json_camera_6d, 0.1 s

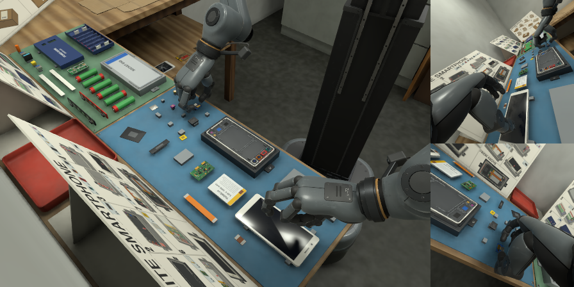R -52 -102 894, 1 67 74, -78 47 -41, 11, tips 17 27 107, 26 65 109, 6 44 75, -13 40 66. L 137 125 602, -33 58 75, 91 39 10, 60, tips 17 -8 124, 27 -84 125, 6 -85 124, -13 -41 67. Camera 604, -1 -67 -74
{"right": {"position": [-0.052, -0.102, 0.894], "rotation": [0.630, 0.573, -0.524, -0.777, 0.474, -0.415], "gripper": 0.011, "thumb": [0.017, 0.027, 0.107], "index": [0.026, 0.065, 0.109], "middle": [0.006, 0.044, 0.075], "ring": [-0.013, 0.040, 0.066]}, "left": {"position": [0.137, 0.125, 0.602], "rotation": [0.238, -0.717, 0.655, 0.915, 0.392, 0.096], "gripper": 0.060, "thumb": [0.017, -0.008, 0.124], "index": [0.027, -0.084, 0.125], "middle": [0.006, -0.085, 0.124], "ring": [-0.013, -0.041, 0.067]}}

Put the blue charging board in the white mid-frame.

{"right": {"position": [-0.052, -0.100, 0.896], "rotation": [0.630, 0.573, -0.525, -0.777, 0.473, -0.416], "gripper": 0.011, "thumb": [0.017, 0.028, 0.108], "index": [0.025, 0.065, 0.109], "middle": [0.006, 0.044, 0.074], "ring": [-0.013, 0.040, 0.067]}, "left": {"position": [0.137, 0.125, 0.602], "rotation": [0.238, -0.717, 0.655, 0.915, 0.392, 0.096], "gripper": 0.060, "thumb": [0.017, -0.008, 0.124], "index": [0.027, -0.085, 0.125], "middle": [0.006, -0.086, 0.124], "ring": [-0.013, -0.041, 0.067]}}
